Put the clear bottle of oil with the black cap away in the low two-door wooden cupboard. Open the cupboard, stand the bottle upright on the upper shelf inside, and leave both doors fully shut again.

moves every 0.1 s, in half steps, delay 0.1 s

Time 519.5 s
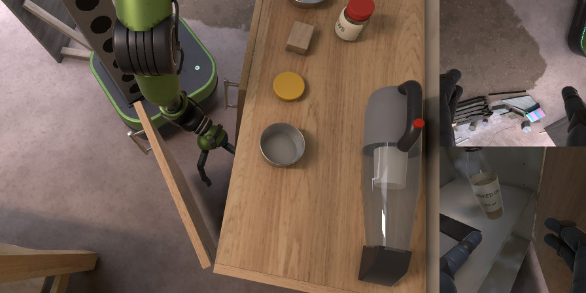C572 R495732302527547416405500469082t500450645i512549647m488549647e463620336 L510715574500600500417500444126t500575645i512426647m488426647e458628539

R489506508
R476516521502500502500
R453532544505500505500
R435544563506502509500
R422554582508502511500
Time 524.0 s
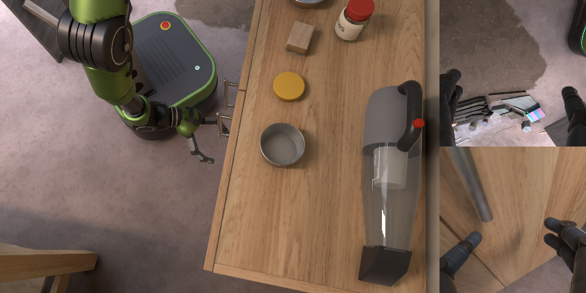C572 R491729324574543448442500418082t500450645i512549647m488549647e440619339 L510715574500600500417500444126t500575645i512426647m488426647e458627539

R410498517
R408500518
R421500515
R451500509
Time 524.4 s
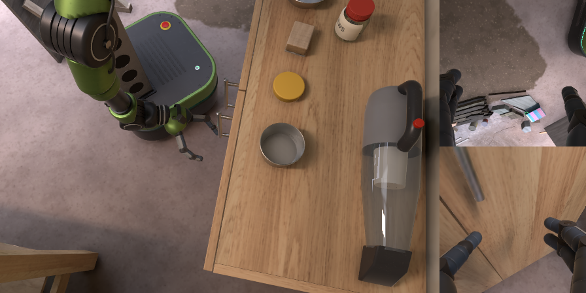C572 R481729326574543448442501418082t500450645i512549647m488549647e431619344 L510715574500600500417500444126t500575645i512426647m488426647e458627539

R474500505
hold
hold
hold
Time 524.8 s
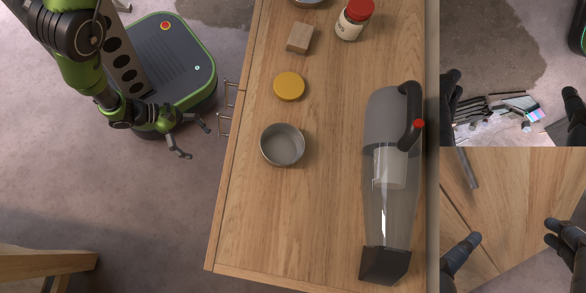C572 R475729327574543448443501418082t500450645i512549647m488549647e426620346 L510715574500600500417500444126t500575645i512426647m488426647e458627539

hold
hold
hold
hold
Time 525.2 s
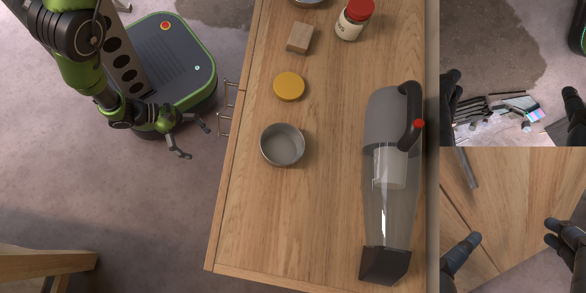C572 R475729327574543448443501418082t500450645i512549647m488549647e426620346 L510715574500600500417500444126t500575645i512426647m488426647e458627539

hold
hold
hold
hold
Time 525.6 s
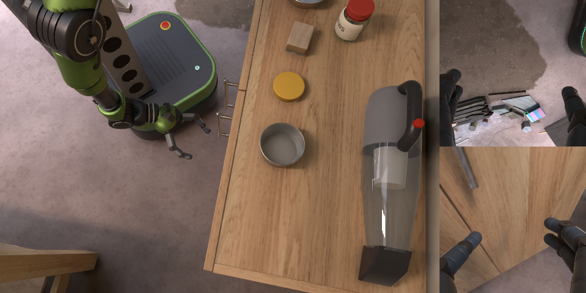C572 R475729327574543448443501418082t500450645i512549647m488549647e426620346 L510715574500600500417500444126t500575645i512426647m488426647e458627539

done
